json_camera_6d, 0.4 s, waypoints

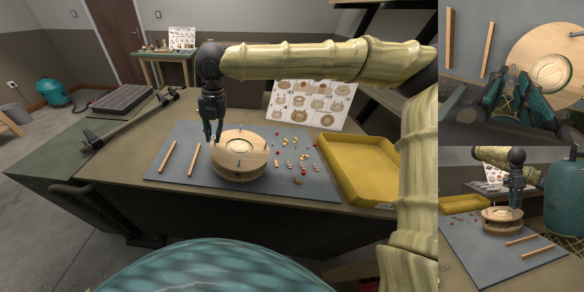R -20 -42 530, -1 72 69, 99 10 -9, 21. Camera 516, 0 -73 -69
{"arm": {"position": [-0.020, -0.042, 0.530], "rotation": [0.136, -0.685, 0.716, 0.991, 0.100, -0.093], "gripper": 0.021}}

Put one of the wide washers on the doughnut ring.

{"arm": {"position": [-0.016, -0.046, 0.550], "rotation": [0.138, -0.685, 0.716, 0.990, 0.102, -0.093], "gripper": 0.017}}
